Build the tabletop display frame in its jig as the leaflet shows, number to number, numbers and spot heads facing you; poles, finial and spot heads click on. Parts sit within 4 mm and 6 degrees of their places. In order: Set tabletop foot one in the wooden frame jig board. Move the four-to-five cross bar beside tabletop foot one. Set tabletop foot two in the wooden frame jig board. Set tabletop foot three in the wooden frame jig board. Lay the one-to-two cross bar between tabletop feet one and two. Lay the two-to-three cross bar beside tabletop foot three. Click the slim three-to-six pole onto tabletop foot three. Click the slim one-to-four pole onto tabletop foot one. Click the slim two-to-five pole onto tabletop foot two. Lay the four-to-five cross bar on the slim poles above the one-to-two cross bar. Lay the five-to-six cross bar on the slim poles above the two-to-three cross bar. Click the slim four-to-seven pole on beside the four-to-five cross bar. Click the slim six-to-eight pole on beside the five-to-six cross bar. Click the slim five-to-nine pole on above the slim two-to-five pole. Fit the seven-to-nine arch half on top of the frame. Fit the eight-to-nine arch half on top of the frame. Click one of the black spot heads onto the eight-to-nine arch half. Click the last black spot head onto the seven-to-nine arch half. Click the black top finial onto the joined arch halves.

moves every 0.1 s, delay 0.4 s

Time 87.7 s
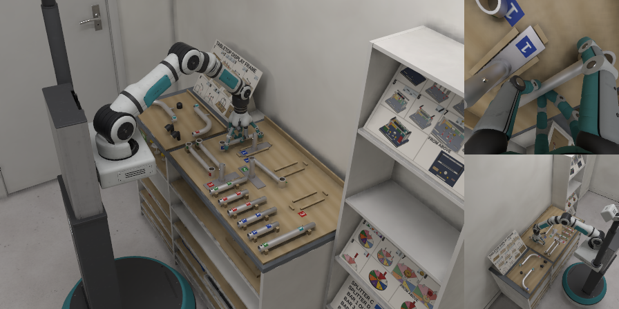C538 R510866752500600500447500585013t500485646i589471645m508512645r492512646l411471645e456737696

hold
Rt500519488m502487494r503487493
Rt500501500m500499500r500499500
R499499498t500499500m501500500r499500500
Rm501500500r499500500
R500498498t500500499m501500500r499500500
R500494499t500500499i502500499m502501500r498501500l498499499
R500486499t500496499i503499499m504504500r495504500l497499499
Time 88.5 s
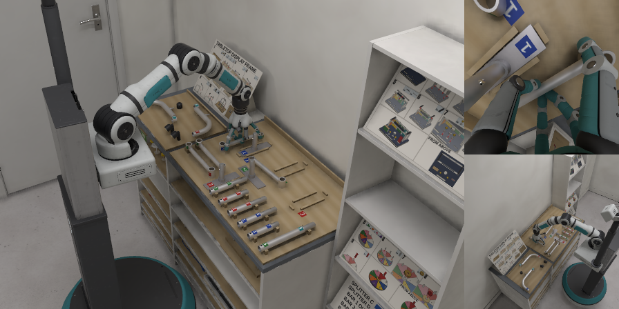C538 R510867752500600500447500585015t500483647i589471645m508513645r493513646l411471645e456738696

R500479497500501500500t500491499i513496493m507508500r493508499l488496493
R502472487500504500500t500488500i516495491m508510501r492510500l487496492
R504468475500509501500t500488501i515495490m509511501r492510501l485495490
R507469461500518500500t500489501i512496491m508510501r492510501l489496492
R509475450500525500500i508497493l492497494
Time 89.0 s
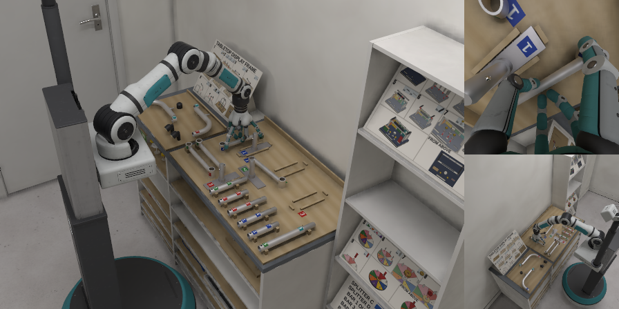C538 R510863752500600500447500585022t500480646i591470644m510516645r490515646l409471644e456736695

R510480446500528500500l494498495
R510483448500529501500l495499496
R509484450499529501500i502499498l496499497
R509484449499529500500i503499497
R510483447499529500500
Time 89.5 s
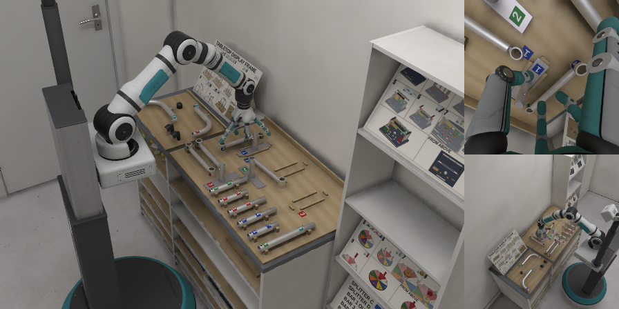C538 R514849734500600500475500597055t500464647i611464631m521529646r479529646l392465633e455721685

R510484446500528500500
R509489451500522500500
R507495459499515500500
R504504475499508500500
R501509489
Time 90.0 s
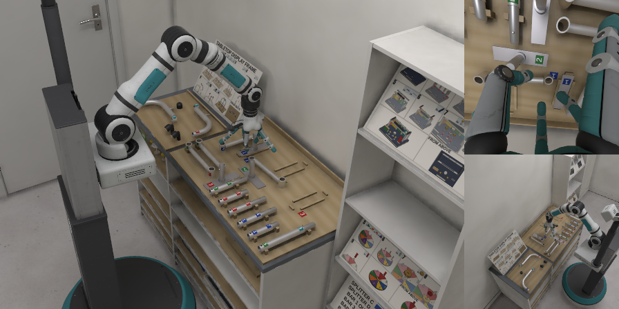C538 R520841706500600500529500596057t500464647i612463630m522530647r478530646l387463629e455710670

R500508497
R500502499
hold
hold
R498509499t500502500i501500499m499499500r501499500
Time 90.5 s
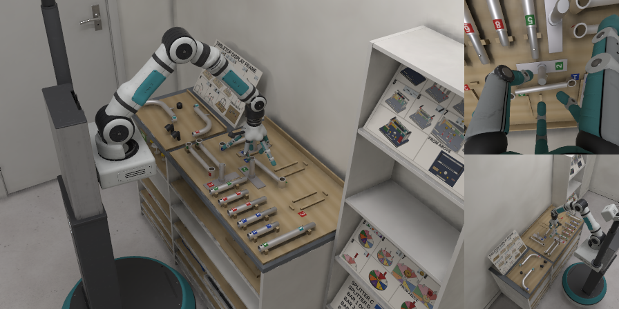C538 R523842692499600500547500588057t500464647i611464630m522530647r478530646l387464629e457707662

R498520499t500505500m497496500r503496500
R499523499t500505500
R500519499t500505500m497496500r503496500
R499513499t500505500m497496500r503496500
R499509499t500505500m497496500r503496500
Rt500505500m497496500r503496500
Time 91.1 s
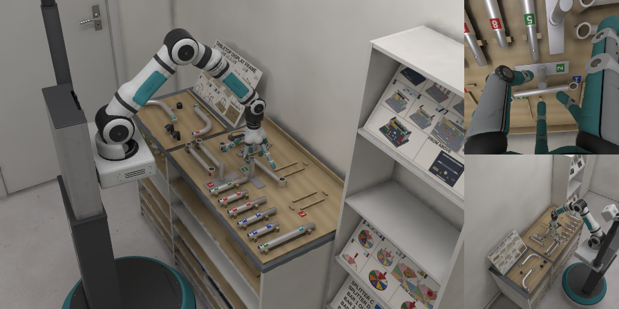C538 R522846692499600500547501588055t500465647i611464631m521529647r479529647l387464629e458710663

Rt500505500m497496500r503496500
R499499499t500505500m497496500r503496500
Rt500505500m497496500r503496500
Rt500505500m497496500r503496500
Rt500505500m497496500r503496500
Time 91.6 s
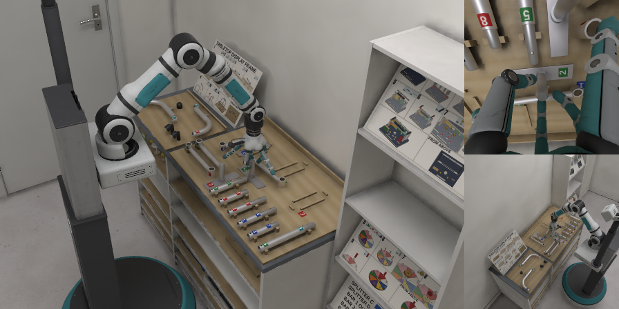C538 R522853692499600500547501588040t500473647i610464632m517523647r483523647l387464629e462713664

Rt500505500m497496500r503496500
Rt500505500m497495500r503496500
Rt500505500m497495500r503496500
Rt500502500m498497500r501499500
Rt500512492i501500499m493491493r507490493l501500501
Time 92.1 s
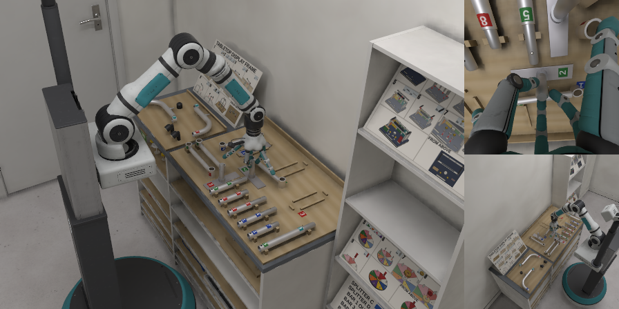C538 R522853692500600500547501588026t500481647i610464632m513518647r487517647l387464629e461713664

Rt500524482i498501501m486482485r514481485l504501504
Rt500532474i495502504m482475478r518475478l507502506
Ri494502505m482477479l507502506
Rt500530477i496501503l506502505
Rt500529477i498500502l506502505
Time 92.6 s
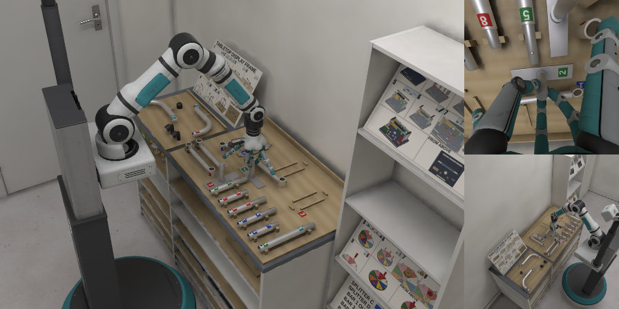C538 R522853692500600500547501588018t500485647i610464632m510514648r489515647l387464629e461713664

R500497499l506502505
R500493499
R501487499501499500500i499501501r518477480
R505479501500494499500i497501502
R512472504500488499500
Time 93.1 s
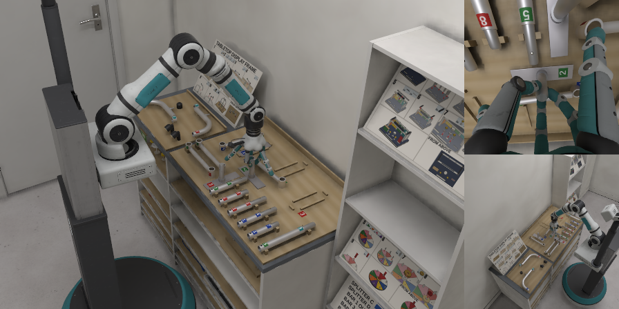C538 R522854692500600500547501588015t500487645i601467640m510513646r490514646l396466637e462714664

R520471508499480499500i499500500
R526473509498474499500i499500500
R527476510498471499500i499501501
R527478510498471498500i496502502
R526482509498471498500
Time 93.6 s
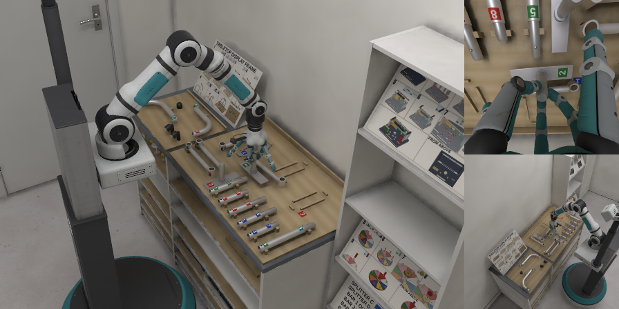C538 R525846693500600500539500592015t500487645i598468641m510513646r490514646l400468640e459710663

R526486509497471499500i499500500
R525491509497471499500i498500501
R524497509497471499500i496501502
R524504508497471499500
R524510508497471499500
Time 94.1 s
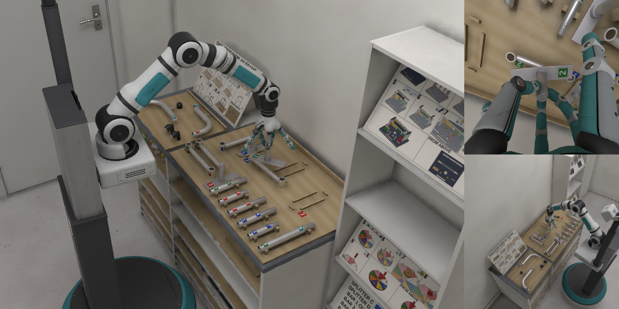C538 R539834699504600497488503599015t500487645i594470643m510513646r490514646l400468640e461713665

R522514507496471499500
R520516506496472499500
R517518505496475499500
R514519504497480499500
R508517502499488499500t500528478i499500500m482477479r519477479
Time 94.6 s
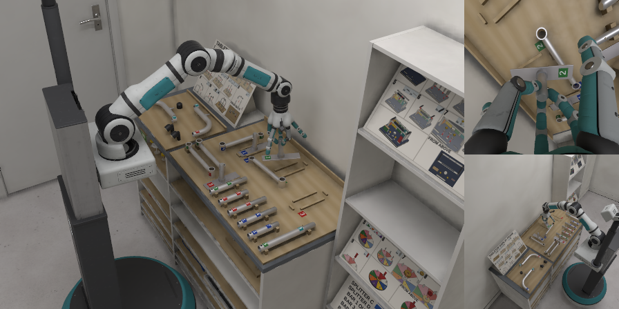C538 R554836704507600493434510574015t500487645i590471645m510513646r490514646l400468640e469727670

R502513500500496499500
R499506499
hold
hold
R500502498500499500500
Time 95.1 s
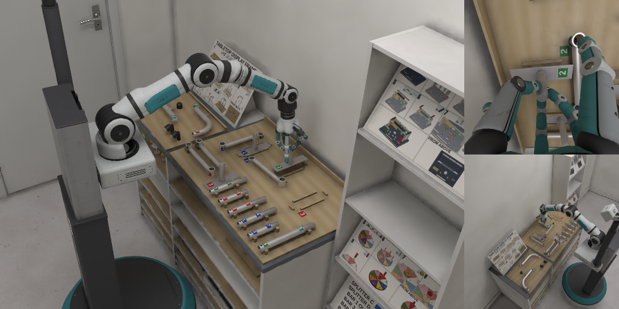C538 R562847707511599491412514546015t500487645i589471645m510513646r490514646l400468640e473737673

R500505497500498500500
R500506497
R499503498
R498500499
R497499499501500500500
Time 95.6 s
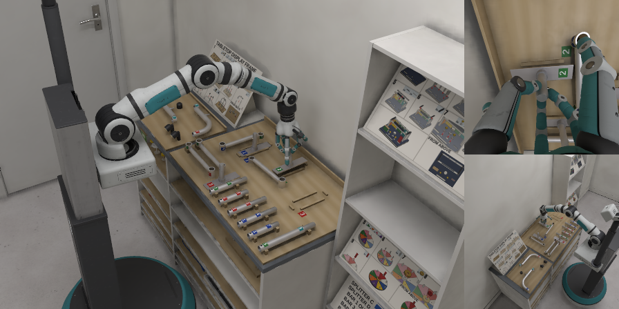C538 R562849707511599491412514545015t500487645i589471645m510513646r490514646l400468640e474738673

R499499496505500502500
R502500493508500505500
R504501492508500505500
R504503494506500504500
R504503497502500504500
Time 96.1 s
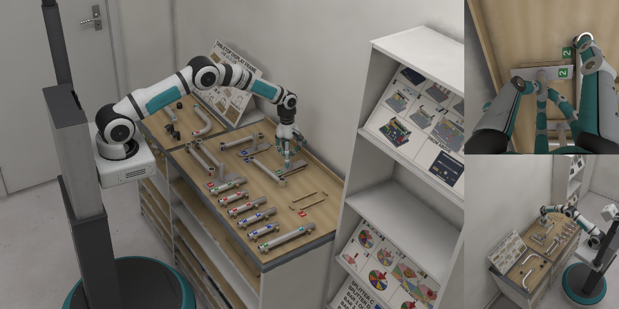C538 R561851707511599493411513545015t500487645i589471645m510513646r490514646l400468640e474739672

R503502499499500504500
R502501500499500503500
R500500499
hold
hold
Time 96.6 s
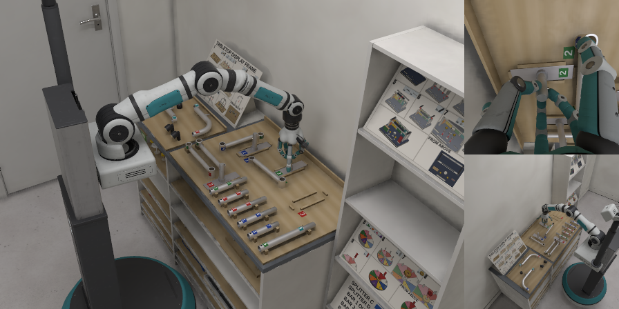C538 R563853705503600502411502545015t500487645i589471645m510513646r490514646l400468640e478743669

R499500499t500515491m490488491r511488491
R499499499t500500501m500499500r500499500
Rt500499500m500501500r500501500
hold
R499498499t500500498m500500499r500500499
R499495498t500500499m500501499r500501499
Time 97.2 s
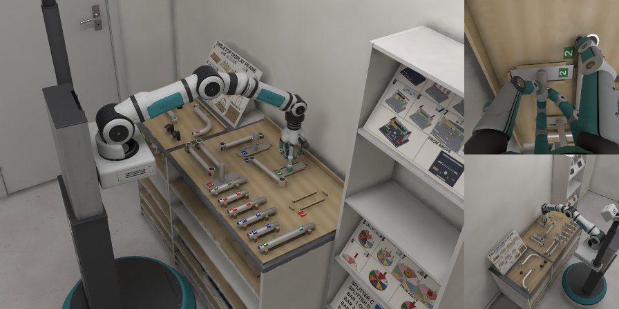C538 R564853705500600501411500545017t500486646i589471645m510514646r489514646l400468640e479746669

R496493497t500495499i502500499m503504499r498504499l499500499
R491491494t500489500i512496493m505508500r495508500l493498495
R484488490t500484500i513496492m507509501r493510500
R478485486t500485501i513496492m507510501r493510501l491497493
R472481483t500489501i511496492m507509501r494509501l493498494
R466478480i509497494r496505500l494498495
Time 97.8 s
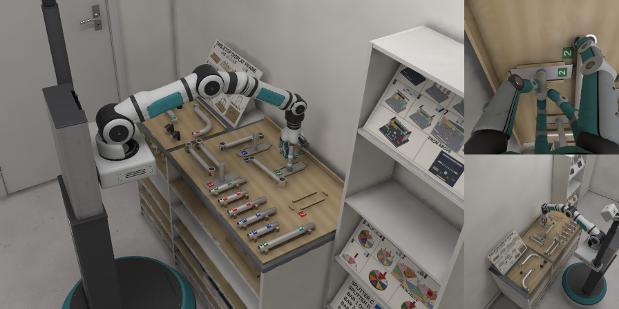C538 R563852704500600501411500545022t500483646i589471645m511516646r488516646l400468640e478744669

R460477480i507498494l496499496
R455480481i506498495r499501500l497499497
R450484483499501501500
R445488486
R441493490i503499497
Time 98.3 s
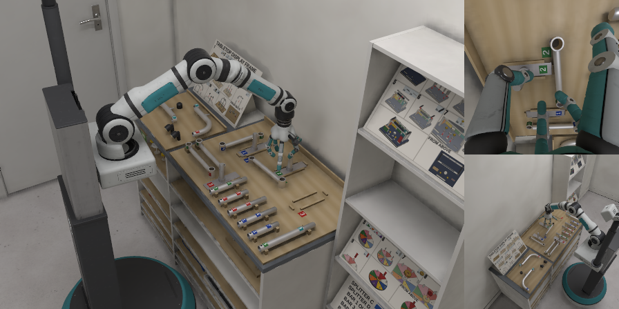C538 R551844697501600501411500545055t500464646i607465634m521528647r479529647l390465632e471725664

R438497492
R437499493
R439501494500501501500
R447504494
R458507495
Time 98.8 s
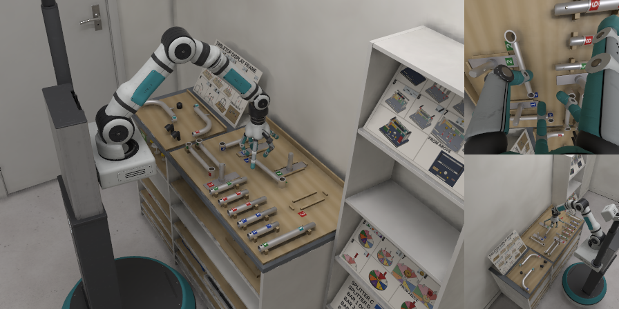C538 R520837688501600500411500546058t500463646i611464631m522530647r478530647l388464630e450701658

R476511496
R490513498
R497508499
R499502499
hold
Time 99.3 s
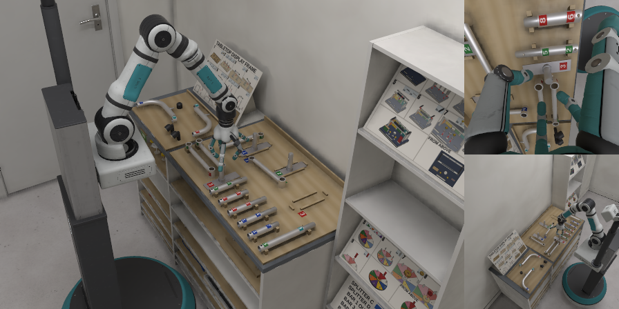C538 R494838685500600500412500547058t500463646i611464631m522530647r478530647l388464630e440694657

hold
R500509499t500503500m497496500r502497500
R500519499499500500500t500505500m496495500r503496500
R500522499r503496500
R500519500t500505500m496495500r503496500
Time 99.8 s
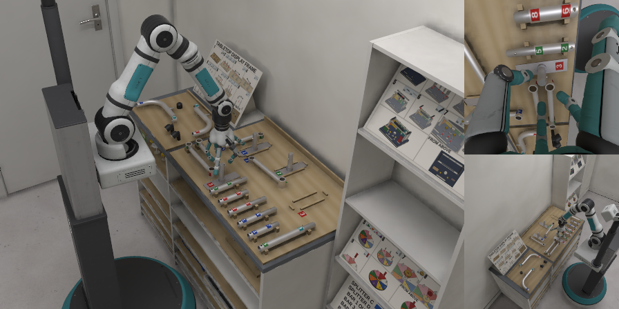C538 R491842685500600500412500547058t500463646i611464631m522530647r478530647l388464630e441695658

R499513499t500505500m496495500r503496500
R499508498t500505500m497495500r503496500
R499504498t500505500m496495499r503496500
Rt500505500m496495499r503496500
Rt500505500m497495500r503495500
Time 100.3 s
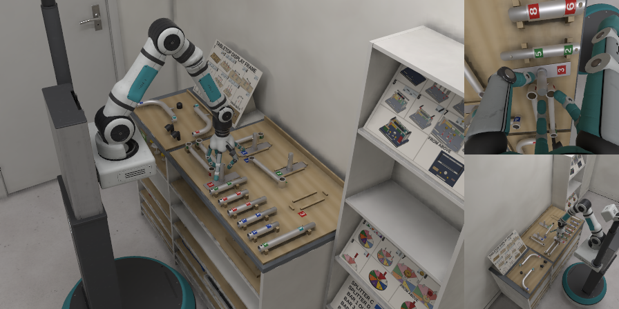C538 R491851685499600499412500547047t500468646i611464631m518525647r481526647l388464630e447700661

Rt500505500m497496500r503495500
Rt500505500m497496500r503495500
Rt500505500m497495500r504495500
Rt500505500m497496500r504495500
Rt500505500m500499499r504495499
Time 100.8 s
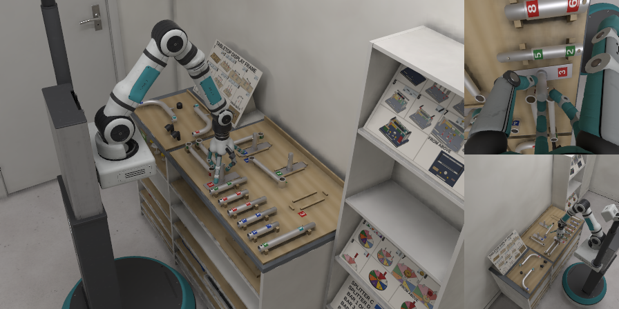C538 R491853685500600499412500547031t500476647i611464631m513518647r485520647l388464630e448701662

Rt500505500m500500499r501499499
Rt500505497i501500499m495494496r505494496
Rt500516489i499501501m488484490r511485489l504501504
Rt500522484i495502504m484479485r515479485l506502505
R500499499i493502506m485481486
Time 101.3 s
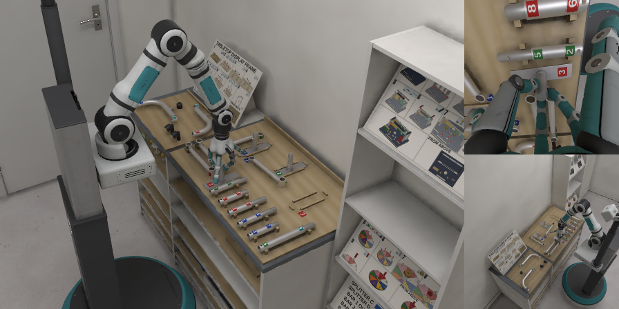C538 R491853685500600499412500547019t500483647i611464631m511514648r489515648l388464630e448701662

Rt500523485i494502505l506502505
Rt500523484i496501503m485482485r515481485l506502505
Rt500524483i497501502m484481485l506502505
R500498499m484481484r516480484l506502504
R500493499t500525482m484480484r516480483l505501503
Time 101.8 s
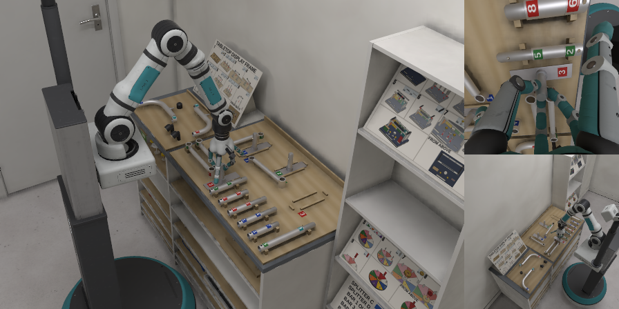C538 R491853685500600499412500547015t500485646i604466637m510512646r490513647l393465634e448701662

R501487499t500526481i497501502m483480483l504501502
R506479497r517479482l505502503
R515471493t500527479i497501502m482478481r518478480l505502503
R529466489500500499500t500529477m481476479r520476478l505502503
R541465485499500498500
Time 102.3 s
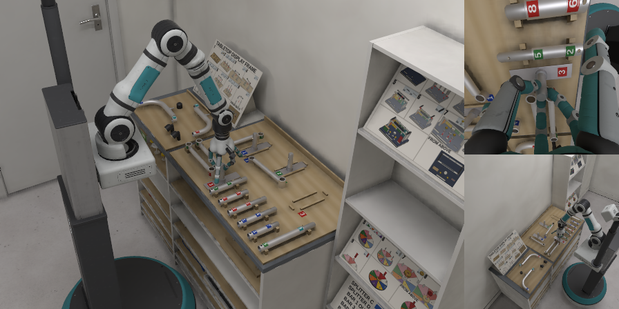C538 R491853685500600499412500547015t500485646i600468640m510512646r490513647l401468640e448701662

R547466483498501498500i499500501l503501501
R548467483498501498500
R549470483
R550473482498500498500i502499498l502501501
R552481482498501497500
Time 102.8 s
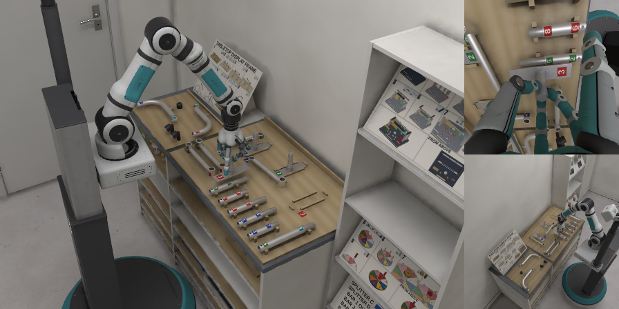C538 R506837680501600498412502547015t500486645i597469642m510512646r490513647l407470644e444696655

R554491482498501497500
R554504481498500497500
R553514481498500497500
R551522482498501497500
R549525483499501497500
